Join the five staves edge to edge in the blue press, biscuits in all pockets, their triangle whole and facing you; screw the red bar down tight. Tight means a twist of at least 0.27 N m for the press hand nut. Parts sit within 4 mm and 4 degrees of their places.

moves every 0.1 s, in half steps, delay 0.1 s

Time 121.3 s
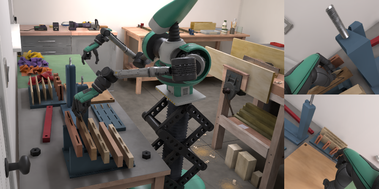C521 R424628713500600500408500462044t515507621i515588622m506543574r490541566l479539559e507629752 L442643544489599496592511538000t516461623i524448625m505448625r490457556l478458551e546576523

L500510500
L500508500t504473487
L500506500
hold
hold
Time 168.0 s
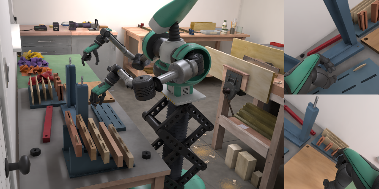C521 R425629708501600500408501461045t515506621i515588622m506544574r490540566l478539559e505632750 L449663628498600508592499539012t516467624i523440626m507439625r491460566l478461560e510609553

L470534593503502503500e469522585
L477532570e480518567
L487532539
L494532516
L498526501
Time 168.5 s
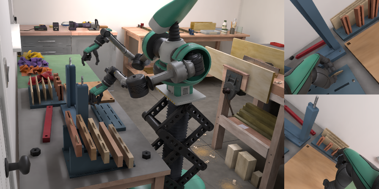C521 R425629708501600500408501461045t515506621i515588622m506544574r490540566l478539559e505632750 L443672646497599510592499538012t516467624i523440626m507439625r491460566l478461560e503614572

hold
L499502498
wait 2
L497500499
L497502499t499498500i500503500m500502500
L497502499t499496500i500505500m500504500
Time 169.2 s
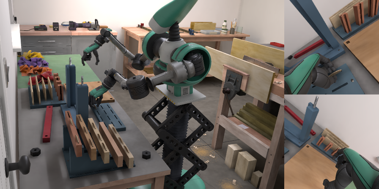C521 R425629708501600500408501461045t515506621i515588622m506544574r490540566l478539559e505632750 L443675646497599510593499538012t516467624i523440626m507439625r491460566l478461560e503616573

Lt500496500i500506499
Lt500496500i500506499m500504500
Lt500496500i500505500m500504500
Lt500499500i500501500m500504500
Lt500501500i500499500m500505500
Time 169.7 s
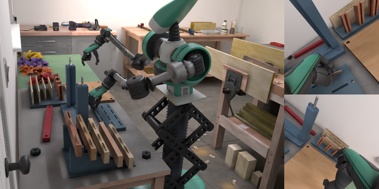C521 R425629708501600500408501461045t515506621i515588622m506544574r490540566l478539559e505632750 L443675646497599510593499538002t515463625i524446626m507445625r491460566l478461560e503616573

Lt500495498i499503499m499501499
Lt501487496i499506498m499503498r500500498l501500498
Lt502481493i498509497m499505496r500500497
L500498500m500507497l501499497
L500490500r500500497
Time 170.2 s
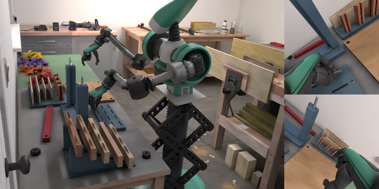C521 R425629708501600500408501461045t515506621i515588622m506544574r490540566l478539559e505632750 L443675646497599510593499538000t515461624i524447625m506446625r491460564l479461558e503616573

L500480500i498509496r500500497l501500497
L500474500m499507496l500500498
L500474500t502484494r499500497l500500498
L501482502
Lr500499497l500499498
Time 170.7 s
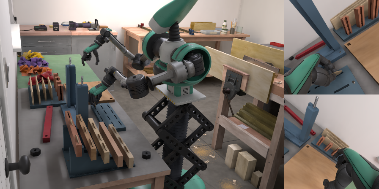C521 R425629708501600500408501461045t515506621i515588622m506544574r490540566l478539559e505632750 L443671646496599510593499538000t515461624i524448625m507446625r490460560l479460555e503614572

hold
hold
L496490486499500498500r499499499l500499498
L490480469
L478462444499498498500e504472461
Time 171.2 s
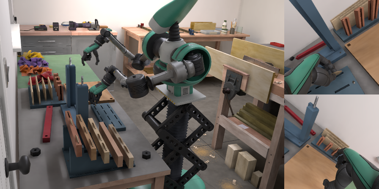C521 R425629708501600500408501461045t515506621i515588622m506544574r490540566l478539559e505632750 L443669645497599510593499538000t515461624i524448625m507446625r490459557l479459552e503614572

L472448425500496496500r500499499
L463436411500496496500
L463434407500496496500
L461434406500496496500
L461434406500496496500e517462455
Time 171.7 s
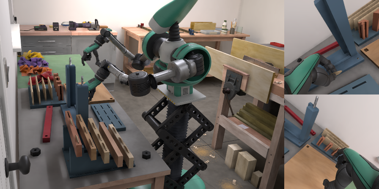C521 R425629708501600500408501461045t515506621i515588622m506544574r490540566l478539559e505632750 L435657627500600510591496540000t515461624i524448625m507446625r490458556l478458551e505606560

L459434407500496496500e515460462
L459432407500498496500e515462466
L458434405e515468471
L457438403e514470474
L461442401502498499500
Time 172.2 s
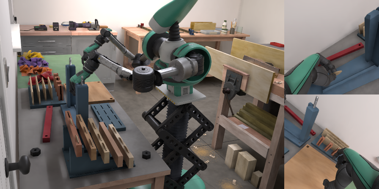C521 R425629708501600500408501461045t515506621i515588622m506544574r490540566l478539559e505632750 L424639601503599510590493542000t515461624i524448625m507446625r490458556l478458551e510596549

L466446397
L477454389500500504500
L489466386499502507500
L507482382497500508500
L521496382497500508500e558500444
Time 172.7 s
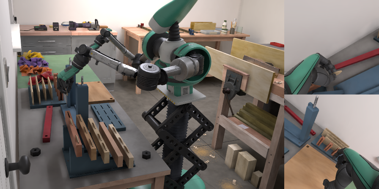C521 R425629708501600500408501461045t515506621i515588622m506544574r490540566l478539559e505632750 L418629577502599511590494542000t515461624i524448625m507446625r490458556l478458551e514593543

L533508386496500511500e571504439
L542514390497500512500
L548522399497498512500
L548522409496498511500
L537522437496500506500
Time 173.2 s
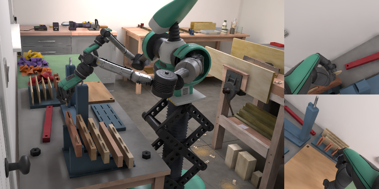C521 R425629708501600500408501461045t515506621i515588622m506544574r490540566l478539559e505632750 L425630549493599508590503543000t515461624i524448625m507446625r490458556l478458551e532595529

L523520465497500503500
L508512488
L503506497
hold
hold
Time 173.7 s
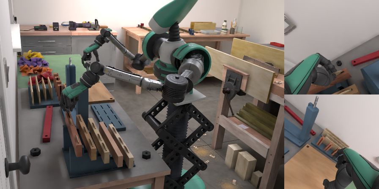C521 R425629708501600500408501461045t515506621i515588622m506544574r490540566l478539559e505632750 L430634540489599506590507543000t515461624i524448625m507446625r490458556l478458551e540597525

L499504498
L497508497501500502500
L495510498
L497510499
L498510501
L500510500
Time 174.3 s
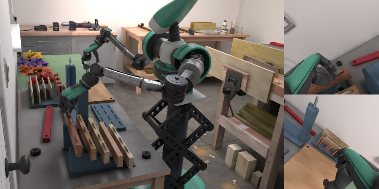C521 R425629708501600500408501461045t515506621i515588622m506544574r490540566l478539559e505632750 L430636540489599507590507543000t515461624i524448625m507446625r490458556l478458551e540598525

L500508500
L500508500
L500506500
hold
hold
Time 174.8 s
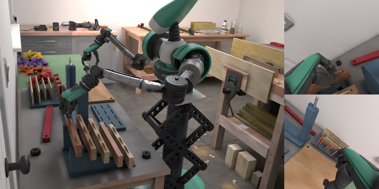C521 R425629708501600500408501461045t515506621i515588622m506544574r490540566l478539559e505632750 L430638540489599507590507543000t515461624i524448625m507446625r490458556l478458551e540599525

hold
Lt502492497i499505498m499504498
L500500500t500501500i500501500m500501500
L500498500i500499500m500499500
L500494500t500501500i500498500m500498500
L501486502t500501500i500497500m500497500
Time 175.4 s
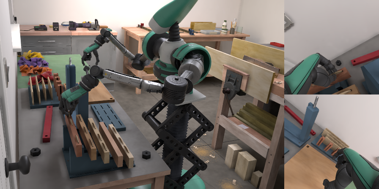C521 R425629708501600500408501461045t515506621i515588622m506544574r490540566l478539559e505632750 L430638540489599507590507543001t515463624i525447625m507446625r490458556l478458551e540599525

L501480502t500497500i499502500m500501500r500502510l501503509
L501482502t501489497i498506498m499505498r500502508l501502507
Lt502482493i497510496m499509496r500500503l500501503
L500504500t500498501i500502501m500503501r500500503l500500502
L500514500t501500500i500501500m500499501r500500502
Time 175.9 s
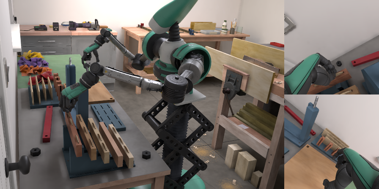C521 R425629708501600500408501461045t515506621i515588622m506544574r490540566l478539559e505632750 L430635540489599507590507543000t515457623i523449624m506448623r490460563l479461557e540598525

L502518499t501491497i499505498m500503499r500500501l501500500
L504518498t501493497m500503498r500500497l501500497e504498498
L504514498t501494498i500502498m500502499
L504516498r500499498l500499498
Lr500499499
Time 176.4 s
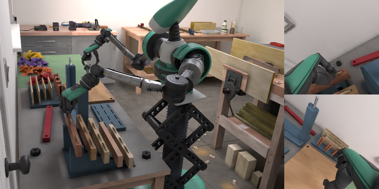C521 R425628708501600500408501461045t515506621i515588622m506544574r490540566l478539559e505632750 L430637540488599507590508543000t515458623i523451625m506448624r490460563l479461556e540598525

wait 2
Rt500499500i500501500
Rt500495502i499505503
Rt501489503i500512503
Rt503486502i501511502
Rt503488500i501511499
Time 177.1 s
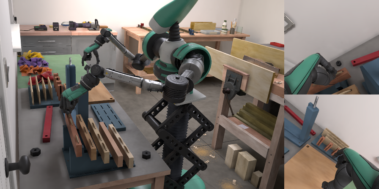C521 R425629708501600500408501461058t516498623i515597624m506544574r490540566l478539559e505632750 L430637540488599507590508543000t515458623i524451625m506448624r490459562l479460555e540598525

Rt499493499
hold
Ri500501500
Rt499499500
hold
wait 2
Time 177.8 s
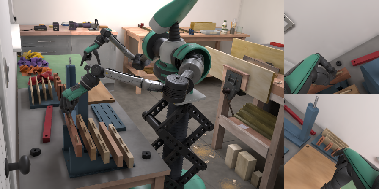C521 R425629708501600500408501461072t515487623i515606624m506544574r490540566l478539559e505632750 L430637540488599507590508543000t515458623i524451625m506448624r490459562l479460555e540598525

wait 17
R489502485t500510502i500489502 L502506499t500497499i500501500m500501500
R475506470502502499500t500516502i500483502 L500496500500500500500t500499500i500500501m500501500
R456508448502506499500t500515501i500484501 L499484498t500501500i500499500m500499500
R441510430502506499500t500511500i500488500 L504472494t500503500i500497500m500497500
R433510417504508498500t500510500i500495500 L521460479497500499500t500508500i500493500m500491500r500500502l500500502
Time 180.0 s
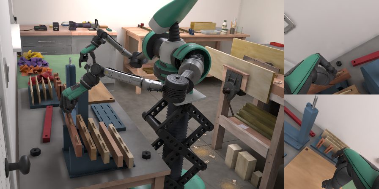C521 R419630701502600501407502464047t515503625i515588625m506544574r490540566l478539559e500629750 L430635540488599507590508543000t514459624i524451625m506447624r490459562l479460555e540597525

R428512412504508498500t500505500i500495500e415474455 L541460461495500498500i501490501m500493501r500501503l500501503
R428508406503508501500t500504500i500496500e414498428 L562476443492502497500i501488501r500501503
R430508400503508501500t500503500 L571496434491504495500i500494500r500500502
R431504398503508501500 L571512434490504493500l500500501
R432500397503508501500t500501500i500497500r500500499 L562518443491504495500r500500501
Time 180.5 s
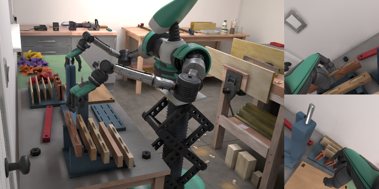C521 R401632679504600504405505470036t515512625i515581625m506544574r490540566l478539559e480623738 L443629528490600501591509541012t514466624i524440626m506440625r490460565l479461558e551595521

R434498396505506502500t500506499i500491499m500500498r500500498l501500499 L545520459494504496500
R440496393505506502500t500500499i500499500m500499500r500500499l501500501 L529516473497504497500
R447496390503506503500t500499500i500503500m500500501r500500501 L515508489
R452494388503506503500t500498500m500500501r500500501l500500501
R467498385503504503500
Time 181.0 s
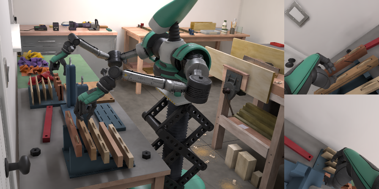C521 R386632654504600508403506476033t515513624i515579625m506543574r490540566l479539560e464620711 L451633520492600497592508538012t515467624i524440626m506440625r490460566l478461559e562594519

R478502382502502504500
R494516382 L500500500
R501528383497500503500
R510544388495500504500
R515554394494500505500
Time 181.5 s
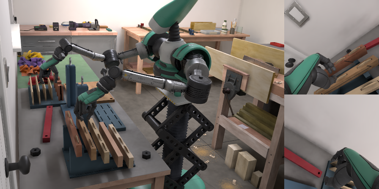C521 R382637623502600508403504478033t515513624i515580625m506543574r490540566l479539560e461614683 L451633520493600497592508538012t515467624i524440626m506440625r490460566l478461559e562594519

R520564400493498503500
R521570407492498502500
R520578416
R518586425494500501500
R516590440495498503500
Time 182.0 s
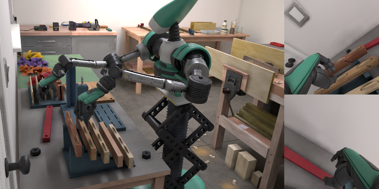C521 R386653603501600504403502477033t515513624i515580625m506543574r490540566l479539560e465616671 L451633520493600497592508538012t515467624i524440626m506440625r490460566l478461559e562594519

R513588457495498503500
R509570476e512504483
R503548492e502498495
R498522501e498496501
hold
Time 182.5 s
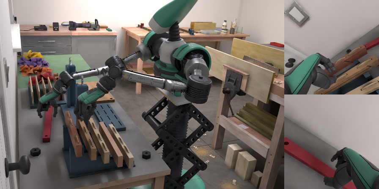C521 R388670595500600501403500476033t515513624i515580625m506543574r490540566l479539560e469617664 L451633520493600497592508538012t515467624i524440626m506440625r490460566l478461559e562594519

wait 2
Li500499500
Lt500505502i500493502m500503498
Lt500519503i498478503m499513485
Lt500533501i495466500m499518467
Lt501537497i496465496m500512458
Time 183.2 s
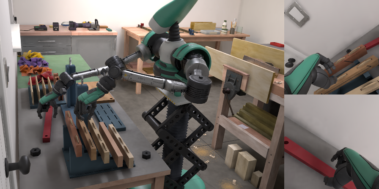C521 R388670595500600501403500476033t515513624i515580625m506543574r490540566l479539560e469617664 L451633520493600497592508538021t514474626i523430628m506446620r490460566l478461559e562594519

Lt501527496i494477495m501502468
Lm501498484
Lm500499494
Lt500502500i499499500m500500498
hold
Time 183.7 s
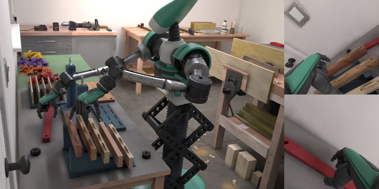C521 R388670595500600501403500476033t515513624i515580625m506543574r490540566l479539560e469617664 L451633520493600497592508538071t515511623i516395624m506456575r490460566l478461559e562594519

hold
R500512504498500501500 L500502500
R498526510496502502500 L500504500t500497501i500503501
R498536510 L500506500t500492501i500508501
R498534505t500504500i500497500 L501508502t500489501i500511501
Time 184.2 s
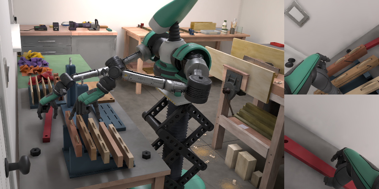C521 R388673595500600500403500476033t515513624i515580625m506543574r490540566l479539560e469618665 L451634520493600497592508538071t515512623i516395624m506456574r490460566l478461559e562594519

R500520500t500506500i500495500 L501512502t499488500i499512500
L502514499t499489500i499513500
Rt500504500i500495500 L500516500t500488500i500513500
Rt500503500i500495500 L500518500t500486500i500513500
R500500500t500503500i500495500 L500520500t500488500i500512500
